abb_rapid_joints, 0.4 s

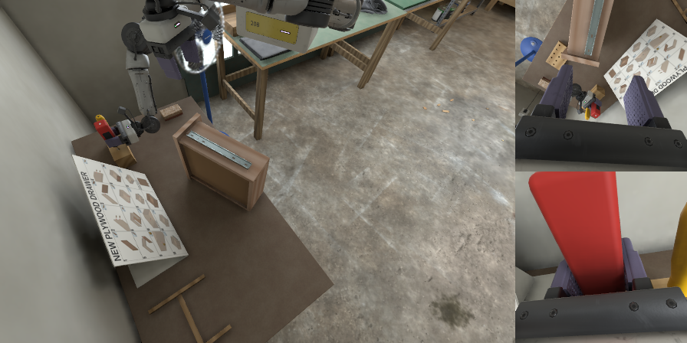R joints 62 41 -120 67 -25 -78 -35, 626 -472 923, 84 -55 5, -55 -84 -1, 42. L joints 113 -3 -94 54 106 -107 -36, 579 -42 1361, 1 17 -99, 100 -5 0, 62. Torso joints 465. Base. Camera 976 298 1700, -50 -17 -85, -39 92 5
T_ROB_R: MoveAbsJ [62.5,41.5,-119.9,67.2,-24.6,-78.4,-34.9], vmax, fine, tool0;
T_ROB_R: g_MoveTo 41.9;
T_ROB_L: MoveAbsJ [113.2,-3.0,-94.2,53.9,106.2,-107.2,-36.2], vmax, fine, tool0;
T_ROB_L: g_MoveTo 61.9;
Set_torso [465.2];
Set_base [0.0,0.0,0.0];

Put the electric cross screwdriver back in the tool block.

T_ROB_R: MoveAbsJ [62.3,41.4,-120.1,67.0,-24.5,-78.4,-34.9], vmax, fine, tool0;
T_ROB_R: g_MoveTo 32.3;
T_ROB_L: MoveAbsJ [113.2,-2.9,-94.2,54.0,106.2,-107.2,-36.1], vmax, fine, tool0;
